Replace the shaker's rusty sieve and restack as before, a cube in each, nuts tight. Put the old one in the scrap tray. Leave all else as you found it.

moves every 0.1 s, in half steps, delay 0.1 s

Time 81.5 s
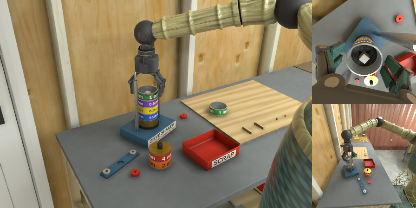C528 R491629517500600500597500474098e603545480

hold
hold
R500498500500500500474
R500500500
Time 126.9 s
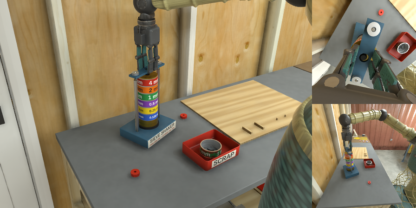C528 R492602517500600500579500438036e602527472

R500510500
R500508500
R499508498
R499508498
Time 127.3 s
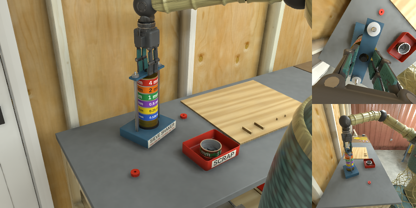C528 R492605517500600500579500439036e602529473

R502510499
R502510499
R500510500
hold
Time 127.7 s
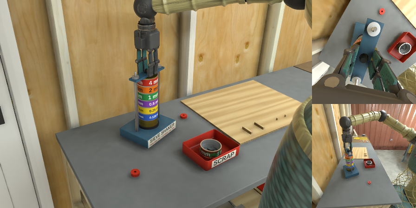C528 R492606517500600500579500438036e602529473

R498500501500500500500
R500500500
hold
hold
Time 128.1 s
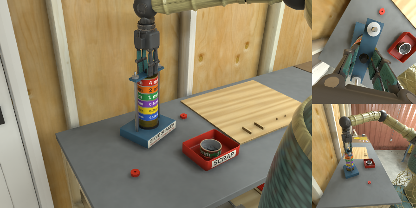C528 R492606517500600500579500438036e602529473

hold
hold
R499500498500498500510
hold
R500498500
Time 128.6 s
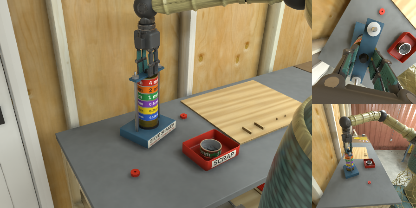C528 R492606517500600500579500439044e602529473

R500496500
R500494500
R499478498
R499460498
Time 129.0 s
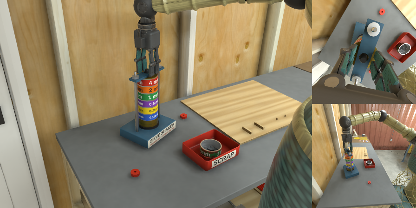C528 R492605517500600500579500439046e602529473

R501452497
R500454496
R498468488
R495482478
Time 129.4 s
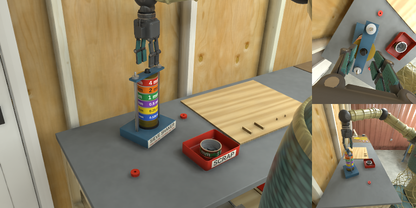C528 R492595516500600500579500439046e603524471

R491490457e506488495
R489496436e508484494
R486500413e507476487
R483502394e504470482
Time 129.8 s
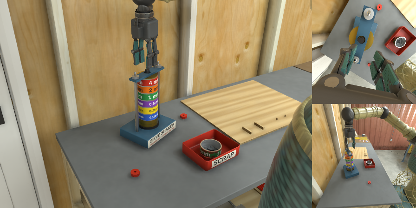C528 R490594505500600500579500439046e604521470

R482508383e499472480
R481518381e492476481
R480532384498498501500e484482483
R483546389e480488488
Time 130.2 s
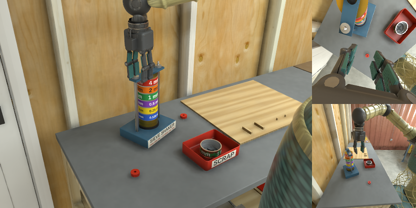C528 R486598477500600501580501439046e602514464

R484566400e471498492
R486580413e465508498
R487596428498498501500e461522503
R491606444e459532508
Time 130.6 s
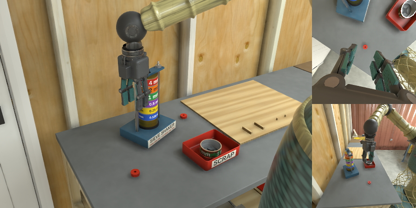C528 R483612459500600501580501440046e597514463

R495616460e456540512
R496616475e457544513
R498620488500498500500e459552517
R499620494e461556516
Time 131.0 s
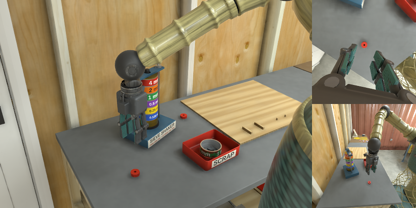C528 R482638452500600500580500440046e588521465

R501612497e464554514
R502596499e470548511
R502572499
R500548500
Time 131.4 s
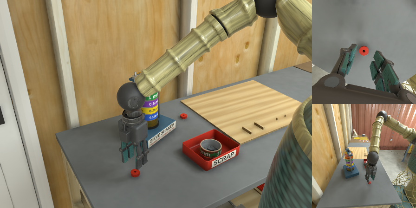C528 R482661451500600500581500441046e579533468

R499522498
hold
hold
hold
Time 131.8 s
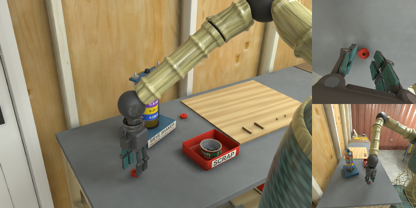C528 R482665451500600500581500441046e577537468

R500514500500526500500
R500528500500548500500e479500491
R499530498500544500500e481506494
R500526500500528500500
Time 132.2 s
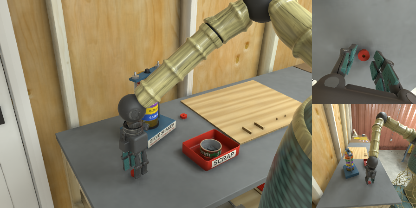C528 R482669451500600500566500425046e575536467

R500516500
R498504501500504500500
hold
hold
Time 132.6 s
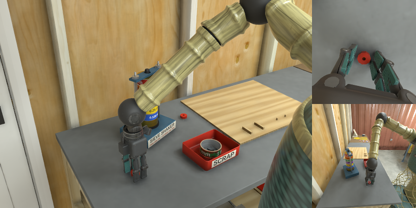C528 R482672451500600500558500419046e572538467

R502500499500498500477
hold
hold
hold
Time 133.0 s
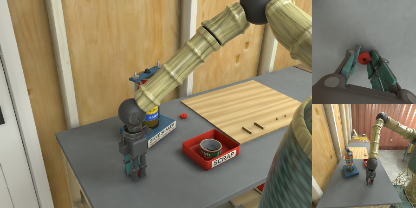C528 R482672451500600500559500419029e573538467

R500496500
R500478500500498500500
R500456500500494500490
R499428498500478500500
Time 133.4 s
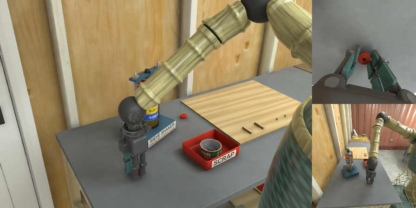C528 R482669451500600500560500420029e573536467

R499404498500462500500e545466504
R500388500500454500500e553466506
R501382502500450500500e552466504
R498376505499448498500e551468503
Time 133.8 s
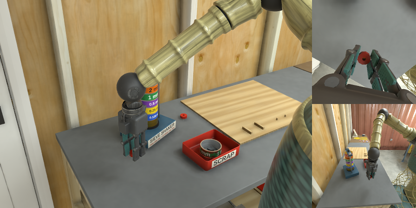C528 R482647451499600501580501441029e582529467

R500378509499448498500e548474502
R500380522499446498500e548478502
R505382536499446498500e546484505
R506390551499448498500e542492507
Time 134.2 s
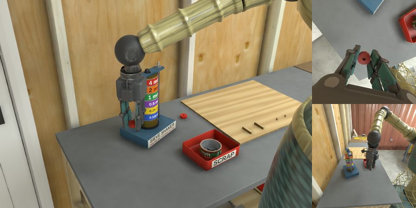C528 R482621455500600500597500477029e593522467

R506400567500448500500e537498510
R508418584500448500500e532510515
R509434599500448500500e525520518
R512454609499448498500e519528519
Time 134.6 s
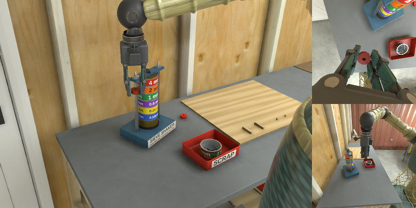C528 R484598474499600500598501522029e603523471

R513468611502452499500e510530519
R510484596502458499500e507530517
R507494578502468499500e500528513
R505506552502480499500e497520508
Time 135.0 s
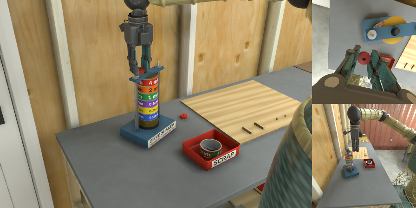C528 R486593493500600499587500549029e605528474

R502508530
R502506512
R501502502
R500500500500500500500
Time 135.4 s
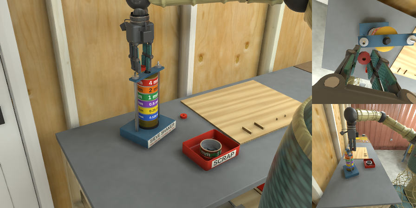C528 R487595499500600500584500554029e605531475

hold
R497500499
R488502506
R479502516
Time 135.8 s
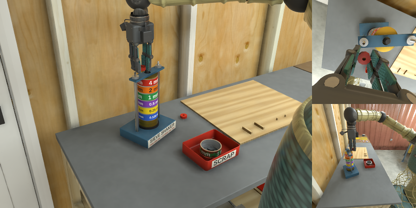C528 R487595499500600500584500554029e605531475

R476504519
R478504518
R484506513
R492508506
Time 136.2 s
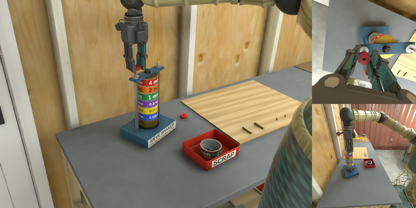C528 R482596503500600499584500554029e599533474

R496506502
hold
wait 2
R500502500
R500508500
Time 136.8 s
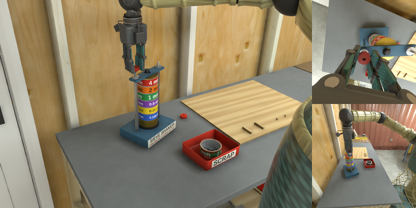C528 R481597504500600500584500554029e598533474

R500510500
R499510498
R499508498
R502510499
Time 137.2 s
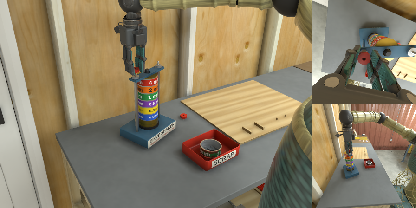C528 R481599504500600500584500554029e597534475

R502510499
R500510500
R500510500e501512506
R499498498e500500500
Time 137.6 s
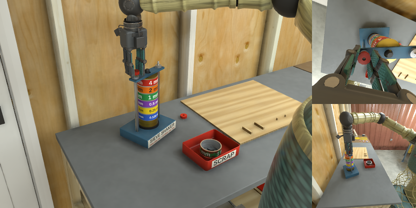C528 R481601504500600500584500554029e598535475

Re498494496
hold
hold
hold
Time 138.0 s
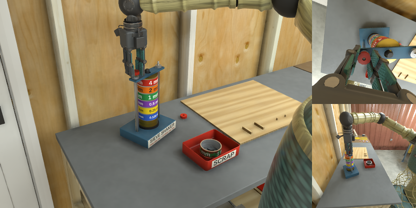C528 R481601504500600500584500554029e598535475

hold
R502500499500544500500
R502500499500588500500
R502500499500604500500e494472485
R499500498500606500500
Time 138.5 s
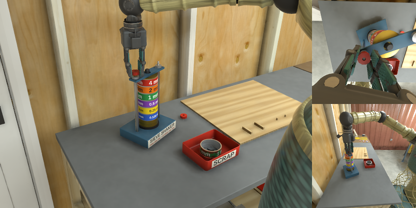C528 R481601504500600500599500515029e597532473

R499498498500606500500e491470482
R499498498502606499500
R499498498502608499500e489468479
R499498498502610499500
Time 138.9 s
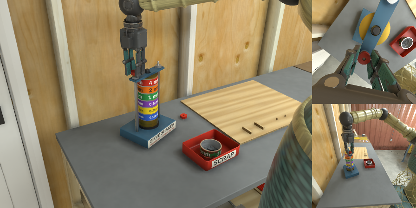C528 R481601504500600500580500440029e595525470

R499498498502610499500
R499498498502610499500e486468473
R499498498502610499500
R500498500502612499500
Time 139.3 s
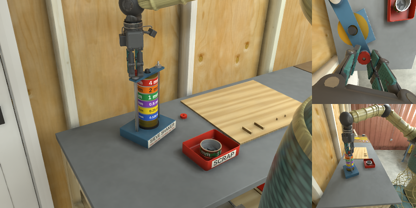C528 R481601504500600500508500400029e592518464

R499498498502610499500e477464465
R499498498502610499500
R500498500502610499500
R500498500502612499500e471466461
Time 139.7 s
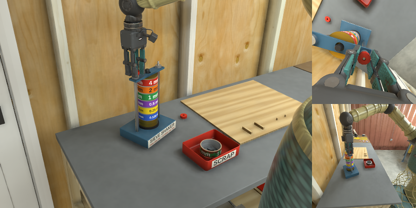C528 R481601503500600499432499427029e587511457

R498498501502610499500
R500498500502610499500
R500498500502610499500e462474454
R500498500502612499500
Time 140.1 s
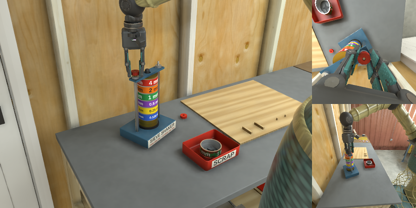C528 R481601503500600499400500502029e580504448

R500498500502612499500e457478453
R500498500501610497500
R500498500502610499500
R500498500501608497500e453488450
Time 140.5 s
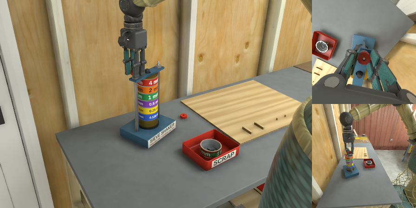C528 R481601503499600500443500582029e569498435

R500498500501578497500
R500496500502532499500
hold
hold
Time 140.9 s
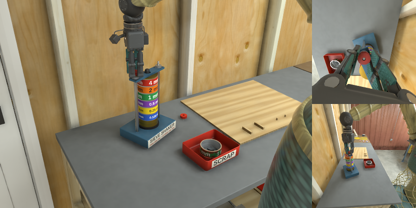C528 R481601504500600500475500597029e565497431

R500500500500500500500
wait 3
R500498500500494500513
R500498500500482500500
R502498499500446500500
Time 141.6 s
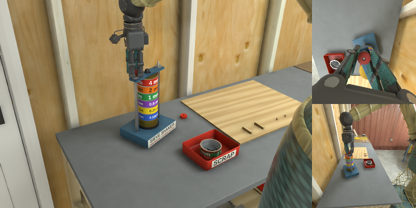C528 R481601504500600500473500596032e565497431

R502500499499410498500
R501500502499394498500e544516549
R500502500500390500500
R500500500500390500500
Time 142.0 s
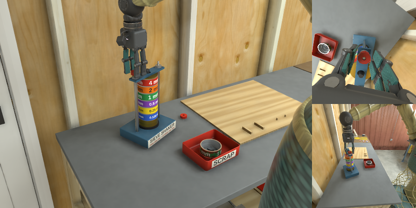C528 R481601504501600500425501566042e571499438

R499500498500392500500e538524548
R499500498498392501500
R500500500497392499500
R501500502500390500500e534530543
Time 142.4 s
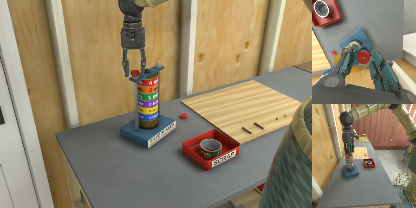C528 R481601503500600500401500489042e580504448

R499500498500392500500
R499500498500392500500e530534541
R500500500500392500500
R500502500500390500500
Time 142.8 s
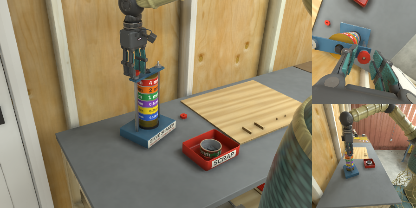C528 R481601503500600500441500419042e587511457

R499502498499390498500e522536534
R499498498499392498500
R500500500498392501500
R500502500498392501500e519538528
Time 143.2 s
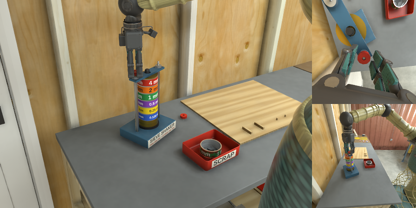C528 R481601503500600500520500402042e592518464

R500500500500392500500
R500500500500390500500e513536525
R499500498500392500500
R499502498500394500500e508534520
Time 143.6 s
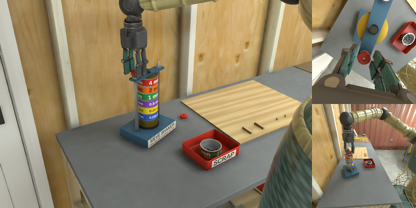C528 R481601504500600500586500449042e595526470

R500500500500396500500
R500500500499396498500e507532517
R499500498500398500500
R499502498500432500500
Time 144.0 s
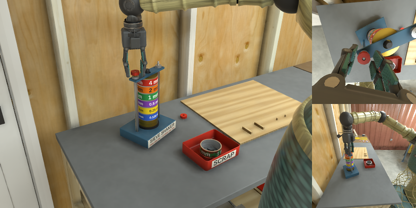C528 R481601504500600500597500526042e597532474

R500500500500472500500
hold
hold
R499500498500506500481
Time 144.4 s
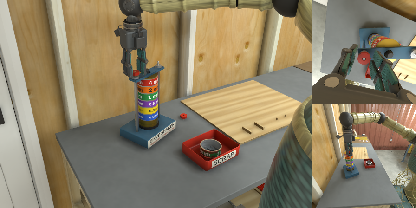C528 R481601504500600500584500555042e598534475

R501498497500518500500
R501498497500552500500e499488494
R499498498500586500500
R499498498500602500500e493474486
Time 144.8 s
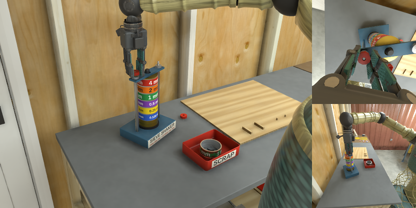C528 R481601504500600500592500538027e597533474

R499498498502606499494
R499498498500608500500e491470482
R499498498500608500500
R499498498502608499500e489468479
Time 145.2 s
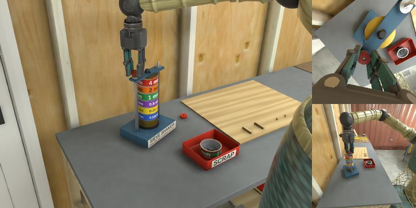C528 R481601504500600500588500452027e595525470

R499498498502610499500
R499498498500610500500
R499498498500608500500e483466473
R499498498502610499500
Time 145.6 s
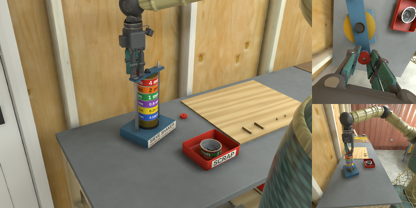C528 R481601504500600500534500406027e593519466

R499498498502610499500e480468470
R499498498502608499500
R499498498502610499500
R499496498502610499500e473466462
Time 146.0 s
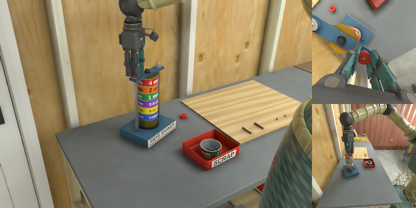C528 R481601504500600500454500411027e588513459

R499496498502610499500
R500496500502608499500
R500496500502608499500
R499496498502610499500e466474457
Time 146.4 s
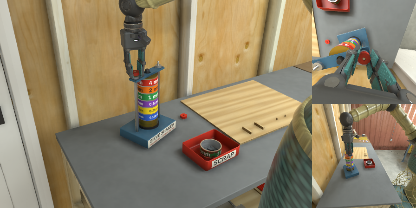C528 R481601503500600500403500475027e582505451

R499496498502610499500
R500496500502608499500
R499496498502608499500
R499496498502608499500e457484453
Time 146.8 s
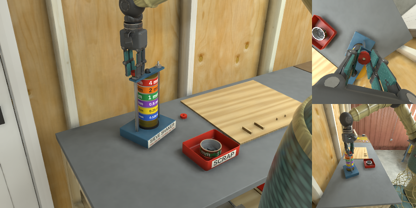C528 R481602504500600499416500554027e574500441

R499496498502606499500
R502496499502572499500
R500496500502528499500
hold
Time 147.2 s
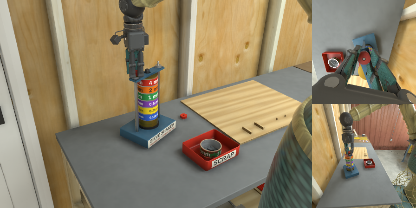C528 R481602504500600500472500596027e566498432

hold
hold
R499496498500494500515
R499496498500482500500
